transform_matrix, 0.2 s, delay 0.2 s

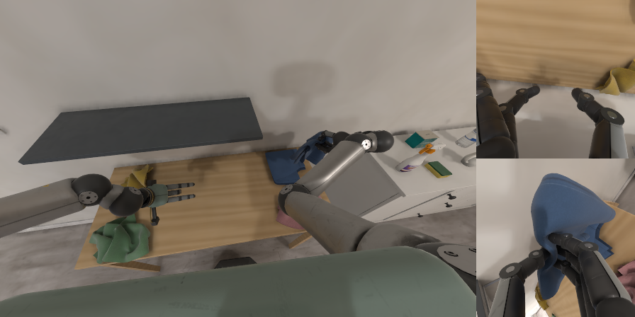R 605 -453 256, 67 25 -70, -59 -39 -71, 5, tips 0 -16 143, 23 -2 144, 0 6 148, -23 -3 145. L 447 244 203, 51 -10 -85, 5 99 -9, 50, tips 0 35 145, 23 -102 130, 0 -33 147, -23 -102 129. Base. Head -6 52. Camera 130 -7 803, 61 -6 -79, -10 -99 0
right matrix: 0.449 -0.592 0.669 0.605 -0.886 -0.388 0.252 -0.453 0.111 -0.707 -0.699 0.256; gripper: 0.005; thumb: 0.000 -0.016 0.143; index: 0.023 -0.002 0.144; middle: 0.000 0.006 0.148; ring: -0.023 -0.003 0.145
left matrix: -0.857 0.047 0.513 0.447 -0.007 0.995 -0.103 0.244 -0.515 -0.091 -0.852 0.203; gripper: 0.050; thumb: 0.000 0.035 0.145; index: 0.023 -0.102 0.130; middle: 0.000 -0.033 0.147; ring: -0.023 -0.102 0.129
base: 0.000 0.000 0.000
head: -0.105 0.908

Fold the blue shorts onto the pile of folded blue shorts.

right matrix: 0.357 -0.535 0.766 0.595 -0.931 -0.272 0.244 -0.447 0.078 -0.800 -0.595 0.254; gripper: 0.000; thumb: 0.000 0.007 0.132; index: 0.023 -0.009 0.140; middle: 0.000 -0.011 0.139; ring: -0.023 -0.011 0.140
left matrix: -0.857 0.048 0.513 0.447 -0.007 0.995 -0.104 0.245 -0.515 -0.092 -0.852 0.203; gripper: 0.051; index: 0.023 -0.103 0.129; ring: -0.023 -0.103 0.129
head: -0.103 0.906
